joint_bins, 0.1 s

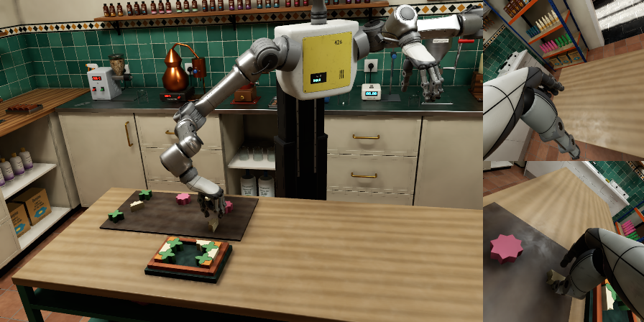R joints -17 53 20 100 88 -77 -64, 374 -586 898, 0 0 -100, 61 79 0, 16, tips 15 28 134, 17 74 136, 7 47 80, -11 43 71. L joints 89 49 -67 131 64 -97 98, 565 46 1263, 0 0 -100, -100 0 0, 104, tips 9 10 133, 25 -112 135, 6 -113 135, -11 -113 131. Torso joints 856. Base. Camera 1588 -875 1631, -87 29 -40, 34 94 -7

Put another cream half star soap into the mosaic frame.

128 127 127 127 128 128 127 39 128 128 128 128 128 128 128 128 128 128 128 128 128 128 128 128 128 128 128 255 128 128 128 128 128 128 128 128 128 128 128 128 128 128 128 128
